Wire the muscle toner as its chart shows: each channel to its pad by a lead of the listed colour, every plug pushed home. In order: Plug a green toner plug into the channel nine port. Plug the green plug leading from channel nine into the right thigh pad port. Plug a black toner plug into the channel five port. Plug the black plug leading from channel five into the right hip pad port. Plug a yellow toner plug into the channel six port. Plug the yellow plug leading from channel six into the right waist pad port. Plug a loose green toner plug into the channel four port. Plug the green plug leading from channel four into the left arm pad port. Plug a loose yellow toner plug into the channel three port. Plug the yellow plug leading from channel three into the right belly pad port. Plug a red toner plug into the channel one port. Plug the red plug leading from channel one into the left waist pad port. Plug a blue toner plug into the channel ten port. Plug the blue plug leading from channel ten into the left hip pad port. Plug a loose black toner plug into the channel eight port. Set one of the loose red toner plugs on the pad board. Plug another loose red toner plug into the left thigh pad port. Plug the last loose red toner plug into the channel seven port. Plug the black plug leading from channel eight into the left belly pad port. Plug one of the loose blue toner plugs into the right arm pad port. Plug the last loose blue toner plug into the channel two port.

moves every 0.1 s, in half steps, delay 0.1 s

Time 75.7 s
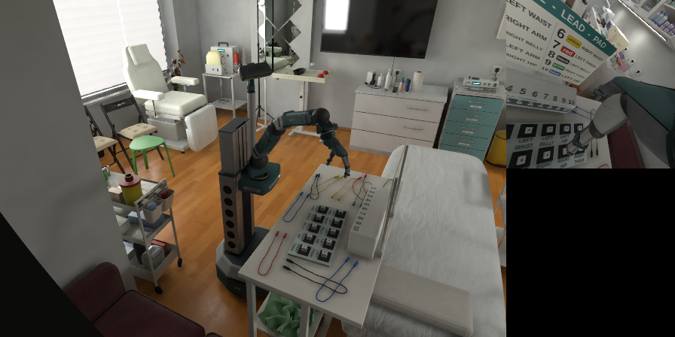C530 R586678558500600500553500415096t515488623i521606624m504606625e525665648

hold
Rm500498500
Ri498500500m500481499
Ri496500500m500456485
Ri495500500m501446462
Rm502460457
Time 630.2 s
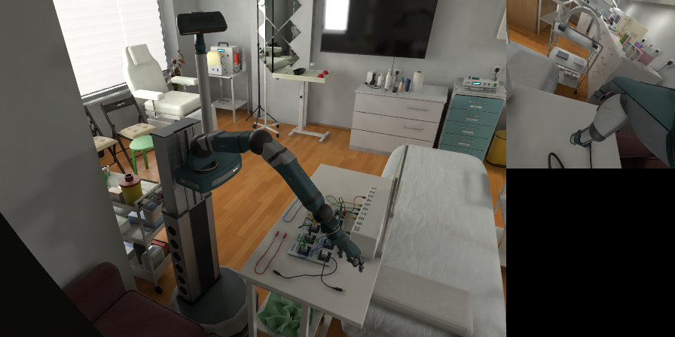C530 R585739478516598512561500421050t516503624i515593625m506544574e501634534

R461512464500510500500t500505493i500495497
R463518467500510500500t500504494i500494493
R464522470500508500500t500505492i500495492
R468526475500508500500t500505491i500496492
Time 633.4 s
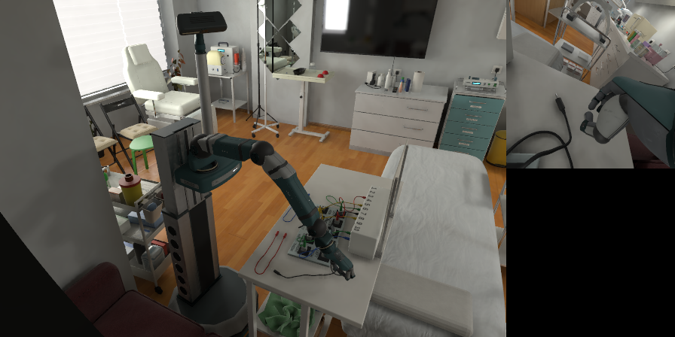C530 R581753479509599508569500427006t518532607i518562607m506544574e503642532

R490456485497494505500
R495476493
R498492496
R501498498500500500500
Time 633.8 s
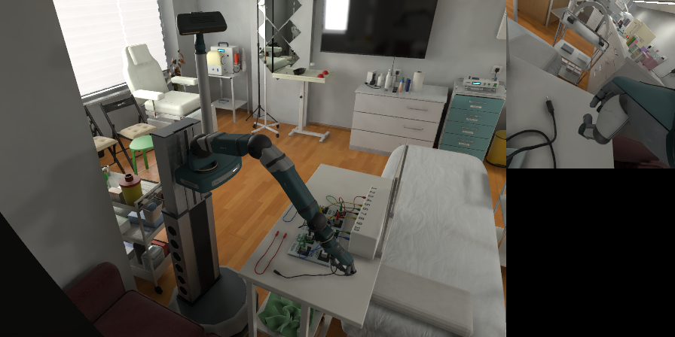C530 R579747477506600506571500429008t517530606i518564608m506544574e501637532

R500500500
hold
R500500500
R500500500501502498500
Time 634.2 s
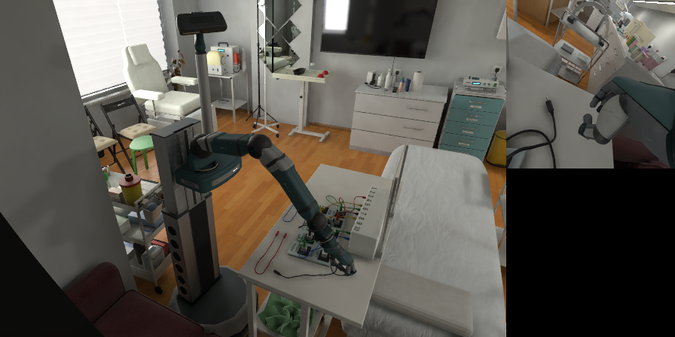C530 R579747477506600506571500429008t517530606i518564608m506544574e501637532

R500508507503512490500
R502518513508522482500
R501528519513532470500
R499534525518540462500
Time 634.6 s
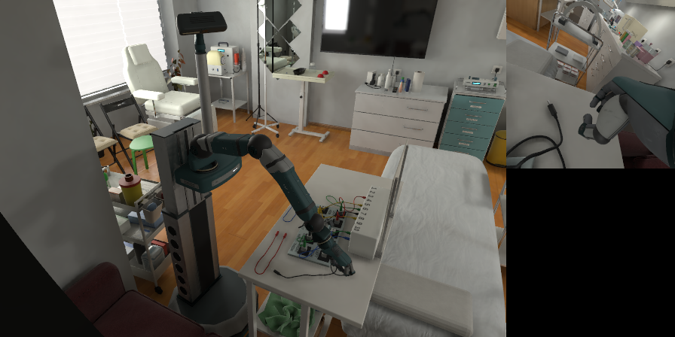C530 R580751479520597510559496419008t517530606i518564608m506544574e502638533

R500538528521542456500
R502540529522540455500
R501536526521534459500
R500530521520528465500
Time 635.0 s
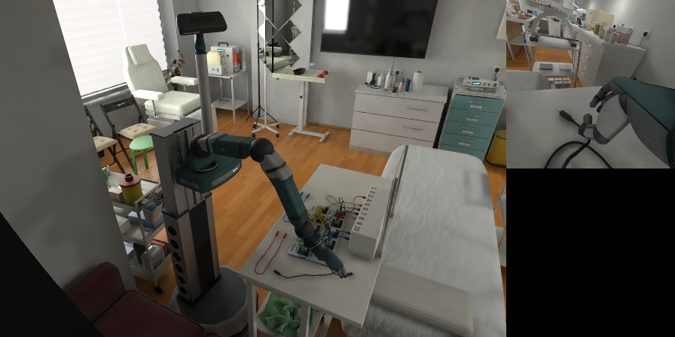C530 R582758485553584514532496405008t518530606i518564608m506544574e504643533

R501522514516520472500
R500516512511514481500
R499508506506508490500
hold
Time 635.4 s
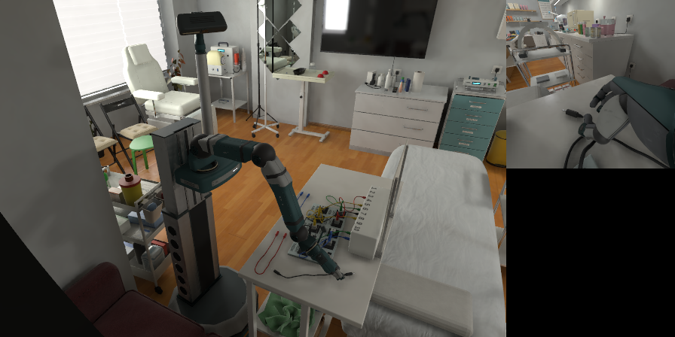C530 R582761488566574514520500402008t518530606i518564608m506544574e505648533

R500500500
hold
hold
R521504503500498500500
R541510505500496500500
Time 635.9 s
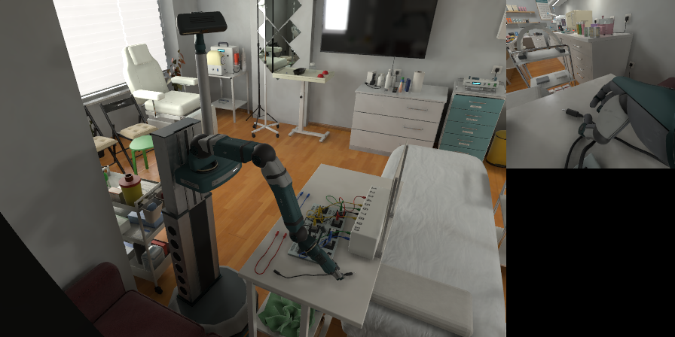C530 R583761488566574514520500402008t517530606i518564608m506544574e505649534

R547516506500494500500
R540520507
R525524505500496500500
R509526501498498499500
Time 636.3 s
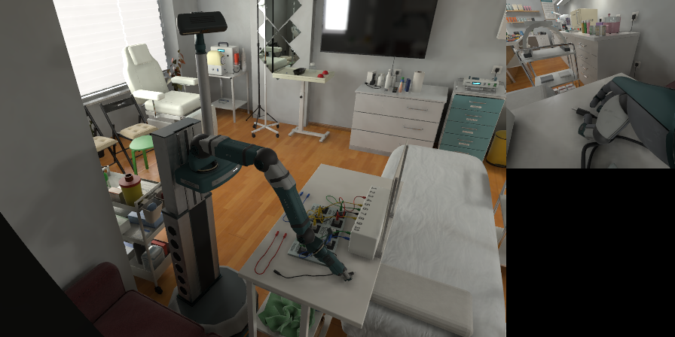C530 R592765489566574517524501403008t518530606i518564608m506544574e507656536

R501518498
hold
Rt499505500i500496501
hold
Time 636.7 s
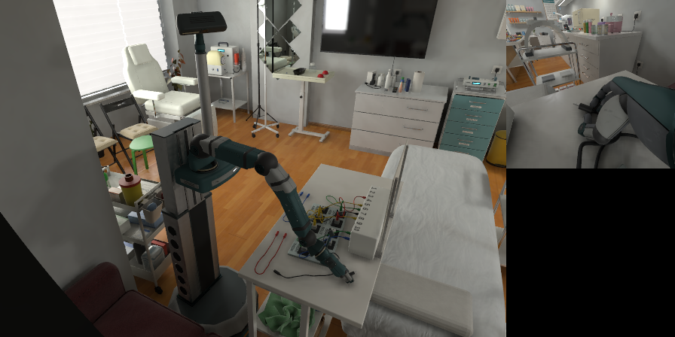C530 R593767489566573516524500403008t518530606i518564607m506544574e507658536

Ri500496500
Ri501495500
Ri501495500
R499506502t500498500i500499500
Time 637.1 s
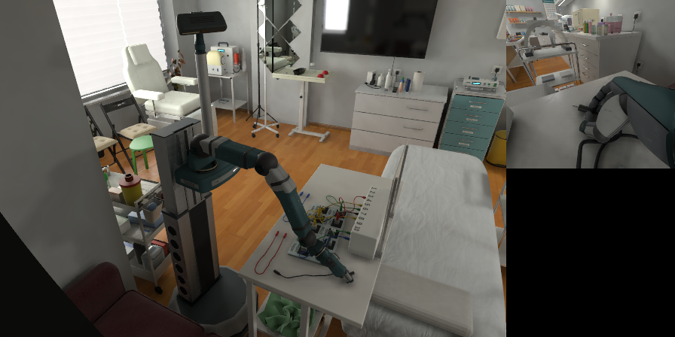C530 R592767489566573516524500403001t518535606i518559608m506544574e507658536

Rt500501499i500498499
Rt500504498i500496498m500500497
Rt500505498i501494498
Rm500500497
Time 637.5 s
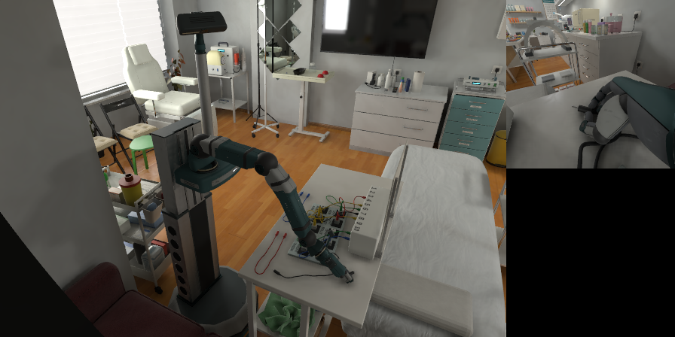C530 R593767489566573516524500403001t518535606i518558607m506544572e507659536

Rt500505498i501495498m500500497
Rm500500497
R499496502m500500497
R499480502m500500497
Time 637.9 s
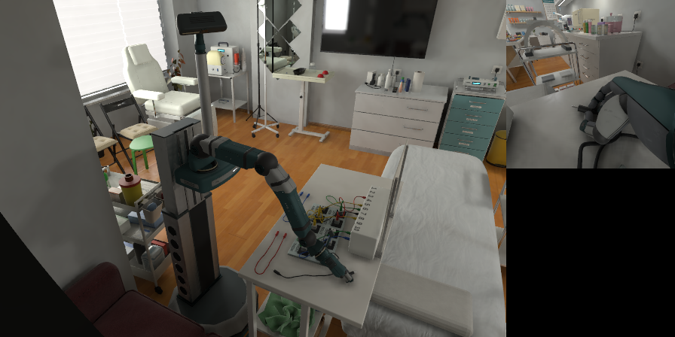C530 R592767489566573516524500403000t518535606i519557607m506544568e507658536

R500464500t500504498m500500497
R500458500t500502499i500497499m500500497
R500466500m500501499
R500484500
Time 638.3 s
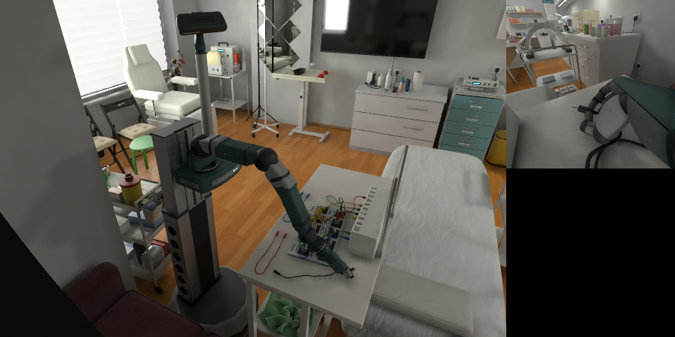C530 R592760489566573516524500403001t518535606i518557608m506544565e507651536

Rm500500501
Rm500500502
hold
R500510500
R500528500
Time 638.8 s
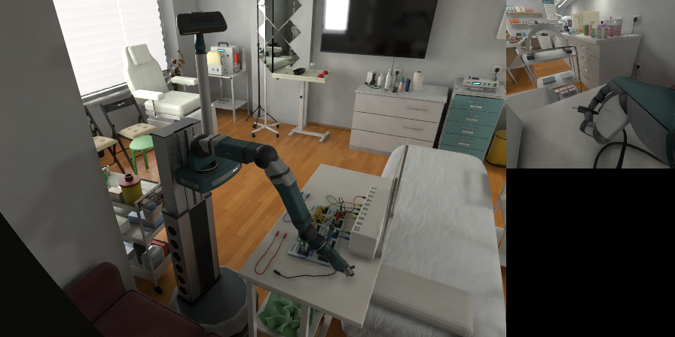C530 R592759489566573516524500403001t518534606i518557608m506544566e507651536

R500540500
R500540500
R498528499t500501500i500499500
R498514499t500500501i500499500
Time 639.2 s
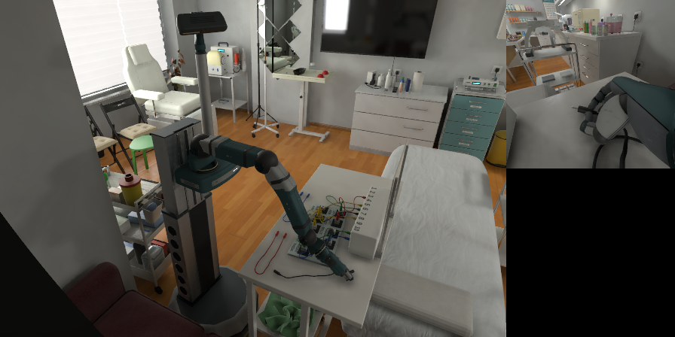C530 R593767489566574516524500403001t518534606i518557608m506544567e507658536

Rt500498500i500503500
Rt500496500i500505500
Ri499504500
Ri499503501
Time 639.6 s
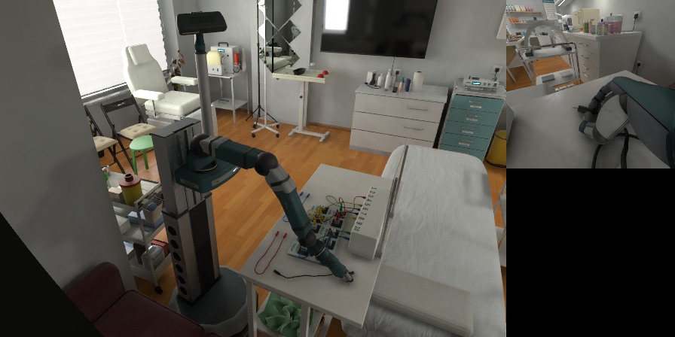C530 R593767489566573516524500403004t519532605i519559607m506544567e507659536

R503504502t499497501i499503502
R509506505
R510508506502498501500t499504501i500497502m500499508
R507508504i500496501
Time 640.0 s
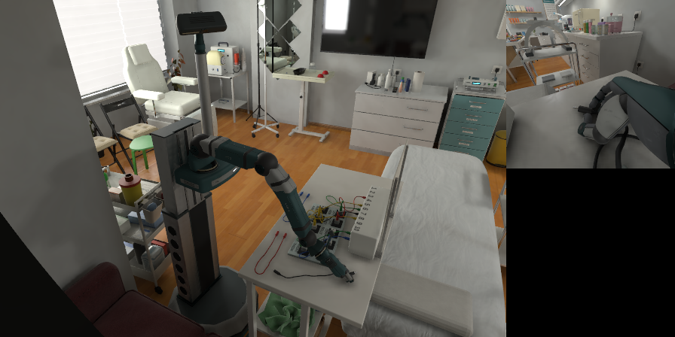C530 R594767489566573516525500403007t518530606i518561607m506544567e508659536

hold
Rt499500500i500499500
Rt499501499i500498499m500501500
Rt500504498i501496498m500500497
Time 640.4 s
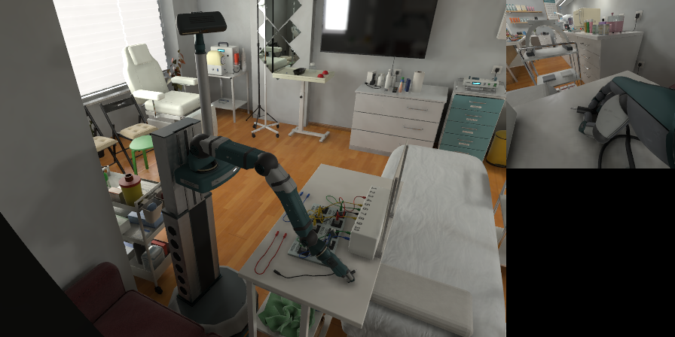C530 R594767490566573517525500403002t518533607i518558608m507543574e508659536

Rt500505498i501494498
Rt500505498m500500497
R501508503500500500500m500500497
Rt500505498m500500497
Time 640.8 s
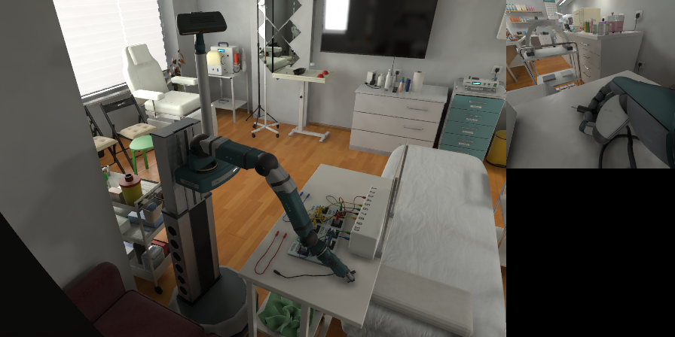C530 R594767490566573517525500403001t519534606i519556607m507543570e508659536

R501498503
R499482502m500500497
R500466500
R500458500t499503498i500497498m500500497
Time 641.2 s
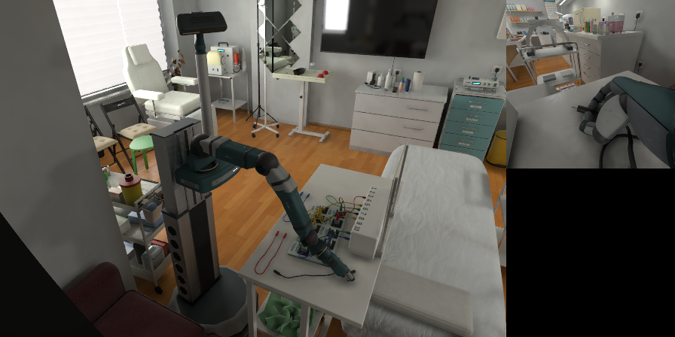C530 R594765490566573517525500403001t519534606i519556607m507543567e508656536

R500466500t499502499i500498499m500501498
R500484500m500501500
hold
Rm500500502
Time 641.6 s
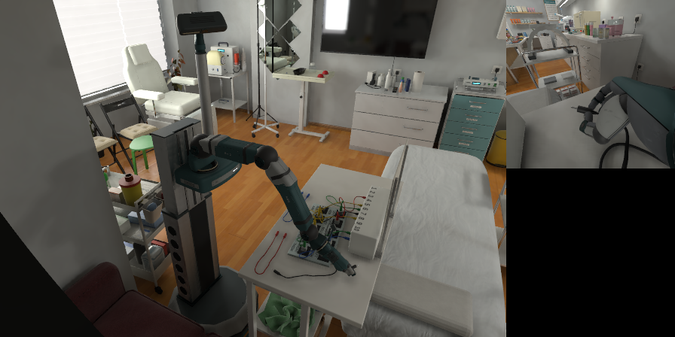C530 R594760490566574517525500403001t518534606i518557608m507544565e508651536

hold
R502510501
R500528500
R500540500
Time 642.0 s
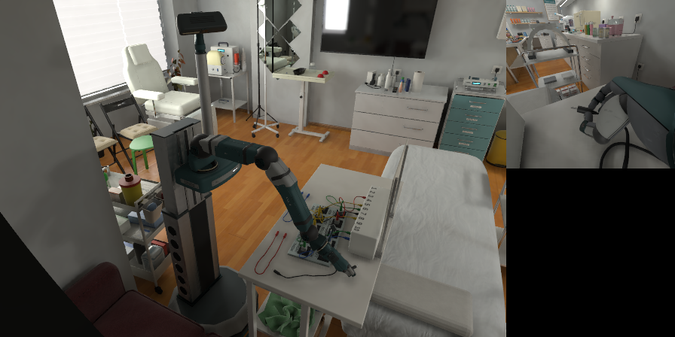C530 R594762490566574517525500403001t518534606i518557608m507544566e508654536

R500538500
R500528500t500501499i500499499
R498514499t500500501i500499500
Rt500498500i500502500
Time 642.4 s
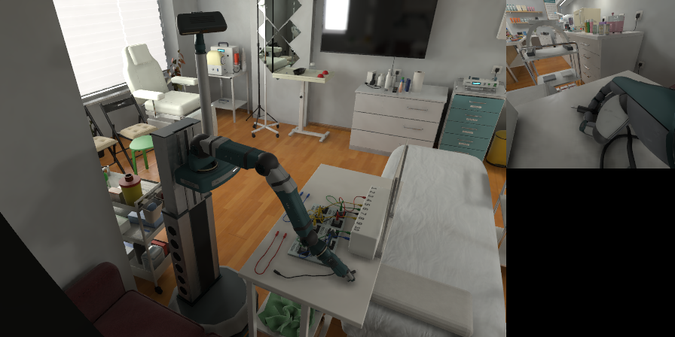C530 R594767490566573517525500403001t519534606i519557607m507544566e508659536

Rt499495501i499505500
hold
Rt499497500i499504501
R502508504t498497501
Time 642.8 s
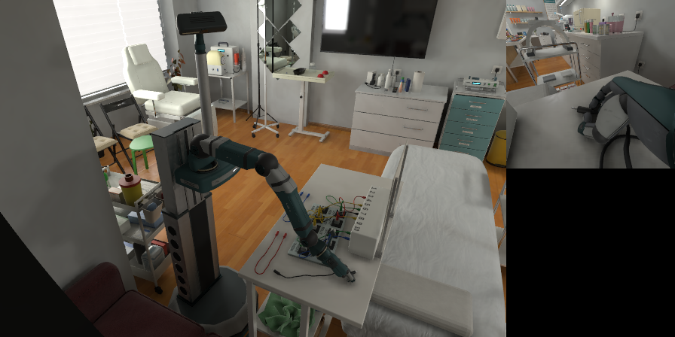C530 R594767490566573517525500403006t519531606i518560606m507544566e508660536

R510510506502498501500i499503502
R512510507t499503501i500497502m499499508
R509510505i500497502
Rt499504500i500497501
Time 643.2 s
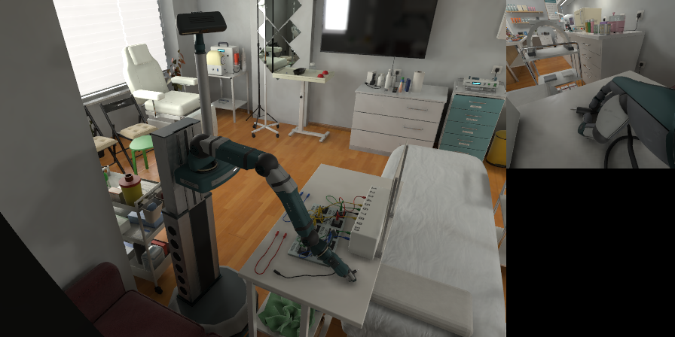C530 R596767490566573517526500403003t519532606i518558607m506543572e508660537

Rt499504500i500496501m500501502
Rt499501499i500499500
Rt499503499i500497499m500501498
Rt500506497i501495497m500500497
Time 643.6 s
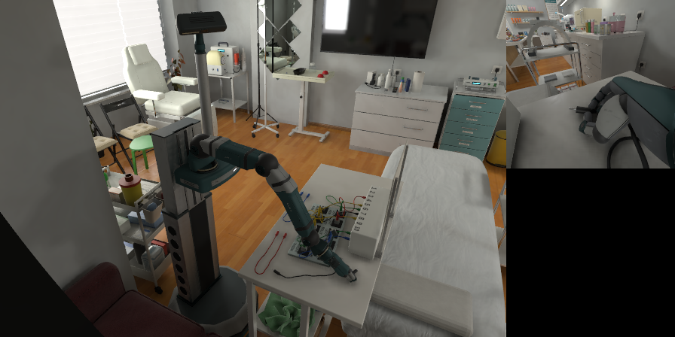C530 R596767490566573517526500403002t519533606i519557607m506543573e508660537

Ri501495498m500500497
Rm500500497
Rm500500497
R501500503
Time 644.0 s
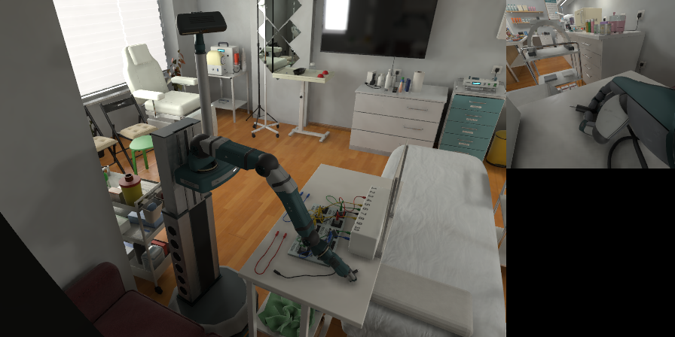C530 R596767490566573517526500403001t519534606i519557606m506544569e508661537

R501484503m500500497
R501468503
R499458502t499503499i500497499m500500497
R500466500t499501499i500498500m500501498
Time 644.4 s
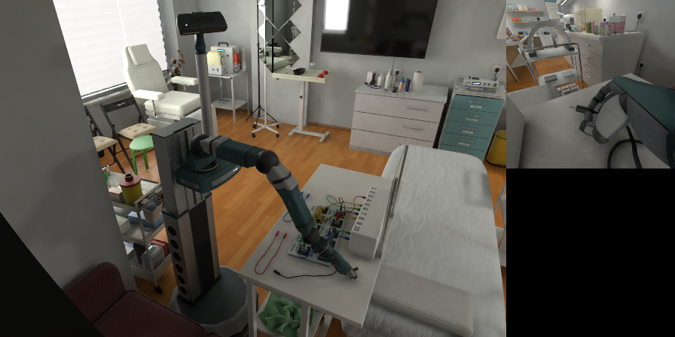C530 R596762491566573518526500403001t518534606i519557607m506544566e508655537

Rm500501499
R502496501m500500501
Rt500502499i500497499
Rm500500502
